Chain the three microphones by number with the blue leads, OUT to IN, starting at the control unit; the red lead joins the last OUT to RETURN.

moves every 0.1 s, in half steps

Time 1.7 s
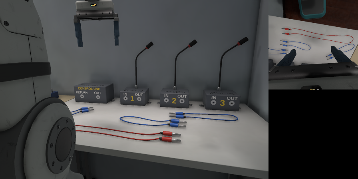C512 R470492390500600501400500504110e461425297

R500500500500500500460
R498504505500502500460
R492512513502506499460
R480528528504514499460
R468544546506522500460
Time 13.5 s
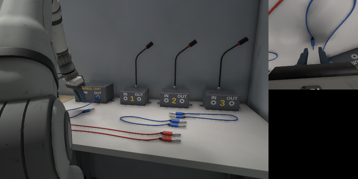C512 R433555448524594525429500571031e442449359

R506522504
R509538507500504500500
R512550510500504500500
R514552510500504500500
R511548507
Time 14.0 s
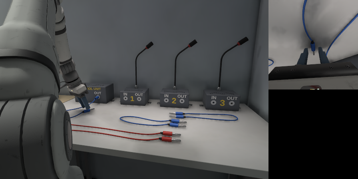C512 R436566450525594524431500573031e442453364

R506534504
R501522502
R500510500
hold
hold
R499502498498500501468
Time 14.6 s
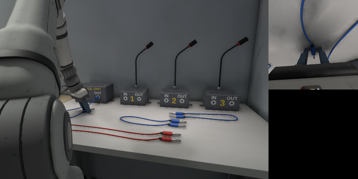C512 R437570450525594524431499573031e442456367

hold
hold
R501502497499500498500
R503502497
hold
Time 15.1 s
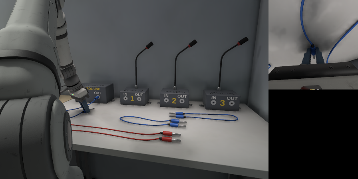C512 R436570450525594524431500573013e442456367

R501496497
R501486497
R502462499
R504436501500498500500
R515426501500494500500
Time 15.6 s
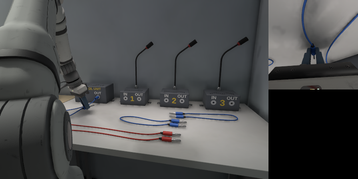C512 R437563450525594524431500572013e443453364

R533434499500488500500
R559456498500478500500
R586480497500470500500
R603498497500464500500
R611506496500460500500
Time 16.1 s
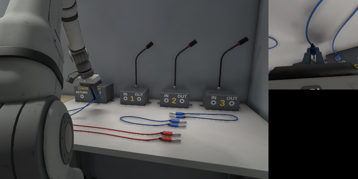C512 R454554450519594528418500557013e453445357

R610510499500460500500
R605514507500462500500
R587522524500468500500
R566528542500478500500
R542530546499488498500
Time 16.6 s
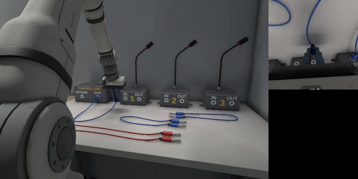C512 R478558454510594533405499530013e466447360

R524522538
R510512522
R503504509
hold
hold
